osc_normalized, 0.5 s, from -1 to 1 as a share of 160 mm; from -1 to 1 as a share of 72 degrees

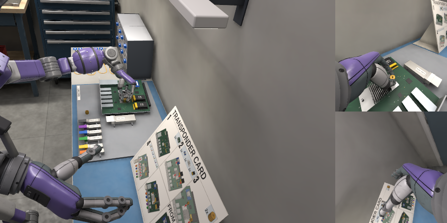R 421 -355 414, 86 43 -27, 35 -89 -30, 96, tips 15 -12 123, 21 106 124, 4 106 125, -13 107 122. L 563 373 52, -19 -49 -85, -93 37 0, 2, tips 15 -34 124, 18 -58 125, 6 -45 63, -10 -43 56. Base. Camera 397 -669 815, 28 74 -61, 96 -26 11

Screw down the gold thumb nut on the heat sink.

[0.000, 0.000, 0.000, 0.000, 0.000, 0.000, -1.00, 0.000, 0.000, 0.000, 0.000, 0.000, 0.000, 0.000, 0.000, 0.000, 0.000, 0.000, 0.000, -0.001, 0.004, -0.002, 0.001, 0.000, 0.115, 0.84, -0.010, 0.097, 0.015, -0.018, -0.095, 0.021, 0.000, 0.008, 0.008, 0.000, 0.006, 0.006, 0.000, 0.000, 0.000]
